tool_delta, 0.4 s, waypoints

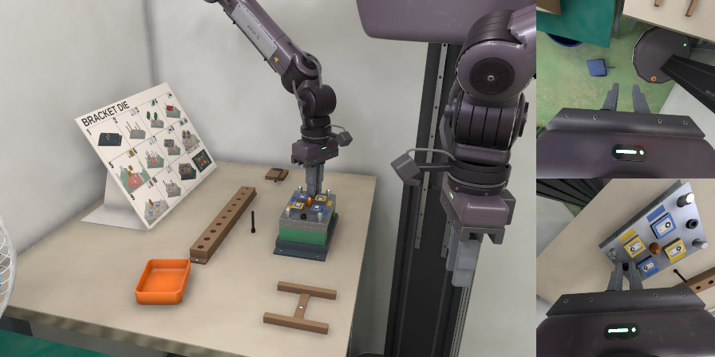R 104 441 963, 0 100 0, -73 0 -68, 10. L 247 347 497, 0 100 0, 14 0 99, 24. Camera 531, 0 39 92, 100 1 0

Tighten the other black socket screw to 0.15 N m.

R500500500501499607490 L500500500500500500500
